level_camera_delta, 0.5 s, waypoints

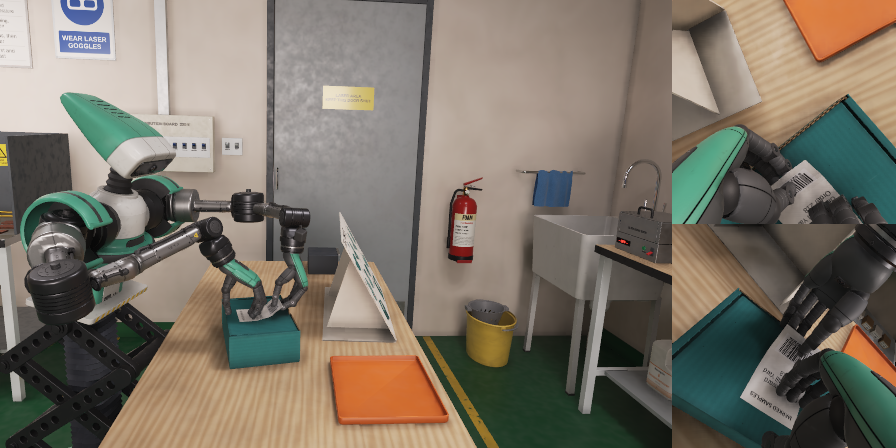R -219 452 1141, -12 99 -4, 95 13 29, 39, tips 15 19 124, 21 73 125, 4 74 126, -13 74 122, -28 77 109. L -138 445 1172, -63 74 -24, -74 -66 -12, 0, tips 16 -45 122, 22 -55 124, 4 -54 123, -13 -53 122, -27 -81 110. Base. Camera 546, 1 20 98, 100 -3 0

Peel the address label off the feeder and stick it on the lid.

R501505499499500501507t500500500i500512501m499504501r500501500l500500500 L498498499509497500501t500504501i500497500m500497500r500496500l500495500 B500500500
